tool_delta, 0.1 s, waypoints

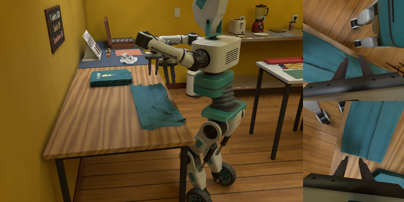R 1 630 1917, -7 100 -1, -96 -7 -28, 42. L 121 609 1652, 14 98 -10, 72 -17 -67, 43. Base. Camera 734, -1 41 91, 100 2 0

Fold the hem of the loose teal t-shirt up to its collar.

R505506500500500499500 L496501500500500499500 B500500498
